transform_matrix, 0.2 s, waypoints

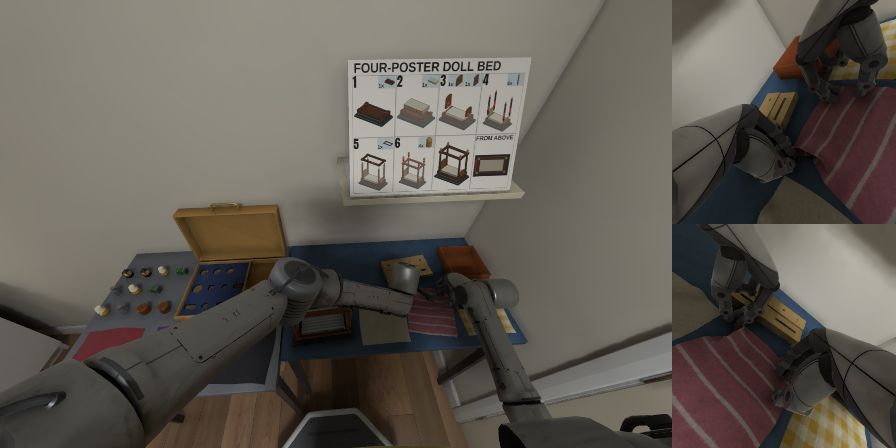R 499 -423 16, -4 1 -100, 99 11 -4, 20, tips 15 31 134, 26 68 135, 7 68 135, -11 43 71. L 544 -290 17, -1 4 -100, -83 56 3, 2, tips 17 -41 134, 26 -60 135, 7 -59 135, -11 -43 72. Base. Head -4 45. Camera 134 -8 785, 70 -5 -71, -7 -100 0
right matrix: -0.109 0.993 -0.038 0.499 0.994 0.110 0.015 -0.423 0.019 -0.036 -0.999 0.016; gripper: 0.020; thumb: 0.015 0.031 0.134; index: 0.026 0.068 0.135; middle: 0.007 0.068 0.135; ring: -0.011 0.043 0.071
left matrix: -0.560 -0.828 -0.014 0.544 -0.828 0.559 0.041 -0.290 -0.027 0.035 -0.999 0.017; gripper: 0.002; thumb: 0.017 -0.041 0.134; index: 0.026 -0.060 0.135; middle: 0.007 -0.059 0.135; ring: -0.011 -0.043 0.072
base: 0.000 0.000 0.000
head: -0.069 0.785

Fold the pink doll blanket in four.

right matrix: -0.108 0.993 -0.043 0.500 0.994 0.109 0.012 -0.428 0.017 -0.042 -0.999 0.014; gripper: 0.023; index: 0.026 0.071 0.136; middle: 0.007 0.071 0.136
left matrix: -0.573 -0.820 -0.014 0.545 -0.819 0.572 0.044 -0.288 -0.028 0.036 -0.999 0.014; gripper: 0.003; index: 0.025 -0.061 0.136
